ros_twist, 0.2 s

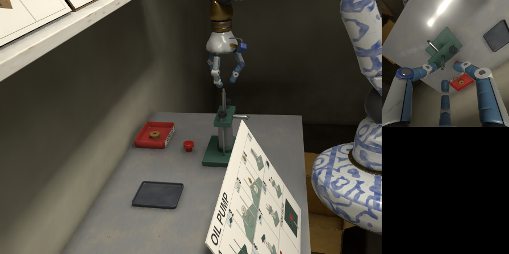R 513 -16 269, 1 1 -100, 89 46 1, 40, tips 0 -28 146, 24 14 147, -24 14 146. Base. Camera 116 1060 721, 38 -80 -47, -92 -40 -8

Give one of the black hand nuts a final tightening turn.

twist: {linear: {x: -0.009, y: 0.024, z: 0.000}, angular: {x: 0.00, y: 0.00, z: 0.65}}
gripper: {position: 0.040}
thumb: {thumb_x: 0.000, thumb_y: 0.000, thumb_z: 0.000}
index: {index_x: 0.000, index_y: 0.000, index_z: 0.000}
middle: {middle_x: 0.000, middle_y: 0.000, middle_z: 0.000}
cmd_vel: {linear: {x: 0.000, y: 0.000}, angular: {z: 0.00}}
